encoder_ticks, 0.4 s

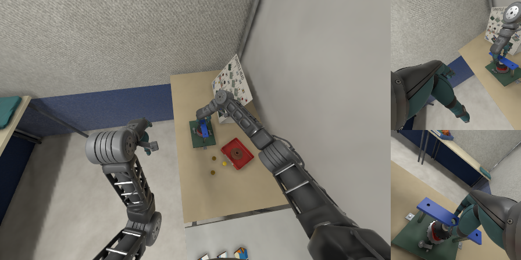R joints 51 16 -46 49 79 -74 -77, 621 -115 145, 1 -1 -100, 0 100 -1, 18, tips 15 23 124, 16 66 125, 6 45 63, -10 42 56. L joints 16 -10 -15 134 -16 -115 3, 451 140 380, 0 0 -100, -100 0 0, 96, tips 15 12 123, 21 -106 124, 4 -106 125, -13 -107 122. Torso joints 552. Base. Head -9 63. Camera 222 -9 847, 45 -7 -89, -15 -99 0
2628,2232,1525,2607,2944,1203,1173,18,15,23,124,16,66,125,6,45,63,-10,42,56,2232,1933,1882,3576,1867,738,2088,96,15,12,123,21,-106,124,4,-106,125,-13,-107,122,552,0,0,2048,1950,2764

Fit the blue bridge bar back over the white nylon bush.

2624,2225,1525,2590,2941,1215,1164,2,16,39,120,18,51,121,6,44,63,-10,42,56,2232,1933,1882,3576,1867,738,2088,96,15,12,123,21,-106,124,4,-106,125,-13,-107,122,552,0,0,2048,1950,2763
